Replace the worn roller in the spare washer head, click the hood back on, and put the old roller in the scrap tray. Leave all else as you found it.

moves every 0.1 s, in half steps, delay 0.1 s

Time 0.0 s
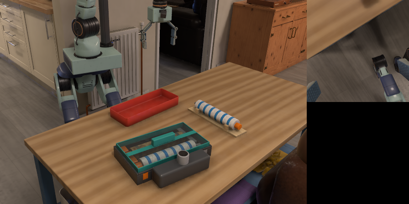C527 R510610604500600500410500456138e433510635

hold
R500496500
R500484500e500484500
R500468500e500466500
R500456500e500456500
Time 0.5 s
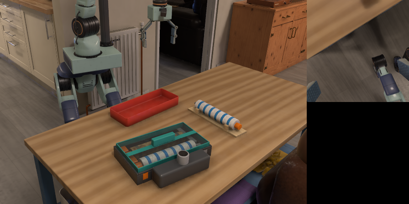C527 R510609604500600500410500456138e433509635

R500448500e497456501
R500450500e497458501
R500456500e500458500
R500460500e500458500
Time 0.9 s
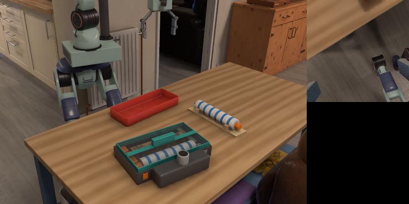C527 R510597604500600500410500456138e433500636

R500458500e500458500
R500458500e500458500
R500458500e500458500
R500462500e503460499
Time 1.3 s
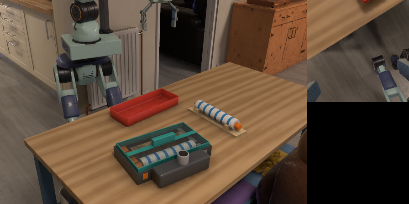C527 R510589604500600500410500456138e433491636

R500472500e503460497
R500484500e503472497
hold
hold
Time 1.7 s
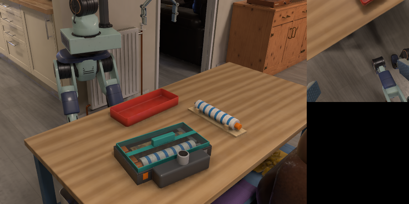C527 R510583604500600500410500456138e433483635

hold
hold
hold
B504498500
B514494500
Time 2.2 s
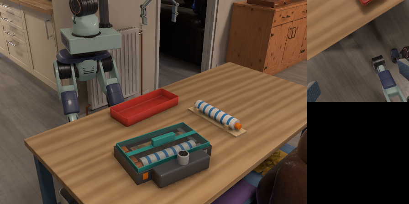C527 R510583604500600500410500456138e433483635

B526489500
B538485500
B548481500
B554478500
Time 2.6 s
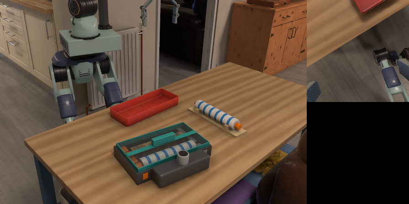C527 R510582596500600500410500456138e434483624

B558476500
B559476500
B556477501
B550480501
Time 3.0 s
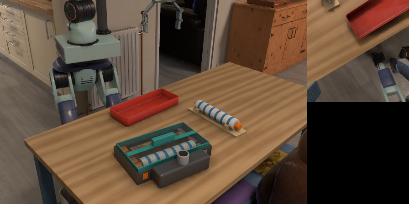C527 R512583570500600500410500456138e436483598

B542483500
B532487500
B521491500
hold
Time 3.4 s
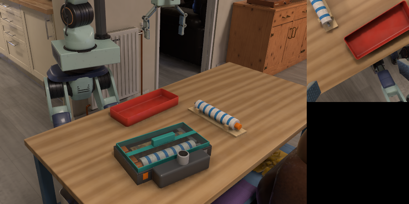C527 R514583546500600501410500455138e437483578

hold
hold
hold
hold
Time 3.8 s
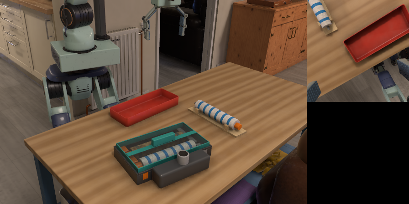C527 R514582545500600500410500455138e437483576

hold
R498506484500508500460
R499512462500516500460
R499520438500524500460
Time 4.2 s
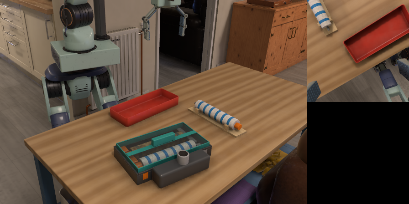C527 R514583544500600500409500458137e437483575

R499526423500532500460
R498530410500540500460
R496532400500544500460
R496534400498544499460
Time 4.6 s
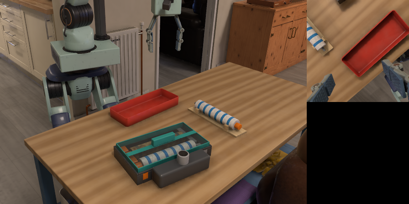C527 R513587530500600501403500475093e443485568

R496534398498544499500
R496534400498544499500
R496534398498544499500
R496534398498544499500
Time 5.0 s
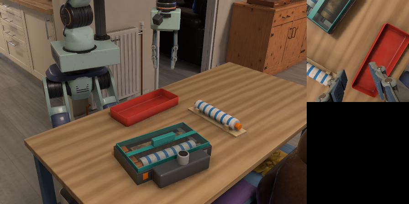C527 R513596506499600501401499513046e451491557

R496534398498544499500
R496534398498544499500
R496532398498544499500
R498532401498542499500
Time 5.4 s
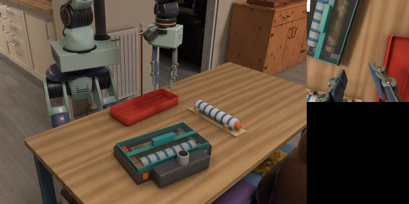C527 R512603483500600501411499545046e458500544

R498534401498544499500
R498536399496544498500
R498536401496542498500
R496542413498536499500
